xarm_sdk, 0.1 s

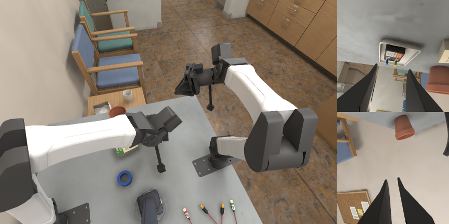R 311 -223 192, 49 80 -34, -83 54 8, 17. L 221 -93 71, 65 -20 -74, 29 96 -1, 49. Camera -90 -27 638, 57 -22 -79, -36 -93 0
right.set_servo_cartesian([310.6, -223.0, 191.7, 166.5, 69.3, -135.8])
right.set_gripper_position(188)
left.set_servo_cartesian([220.8, -92.8, 70.7, -179.2, 42.6, 163.8])
left.set_gripper_position(556)

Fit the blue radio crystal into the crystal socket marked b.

left.set_servo_cartesian([206.2, -90.2, 86.6, -179.1, 42.6, 163.9])
